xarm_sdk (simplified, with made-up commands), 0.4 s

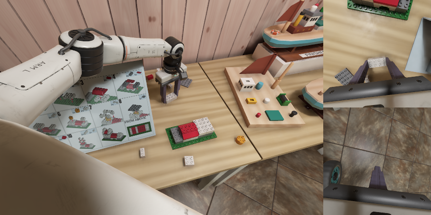R 73 -423 333, 19 -27 -94, -5 -96 26, 0. L 602 205 757, 0 0 -100, -86 50 0, 63. Base. Head 25 52. Camera 138 32 1305, 56 26 -79, 42 -91 0
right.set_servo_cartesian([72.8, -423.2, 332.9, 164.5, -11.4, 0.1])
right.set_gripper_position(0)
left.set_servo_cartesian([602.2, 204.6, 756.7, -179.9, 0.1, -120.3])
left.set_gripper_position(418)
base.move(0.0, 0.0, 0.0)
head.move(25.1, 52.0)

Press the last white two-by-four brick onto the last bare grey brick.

left.set_servo_cartesian([601.4, 204.2, 771.6, -179.9, 0.1, -120.2])
left.set_gripper_position(351)
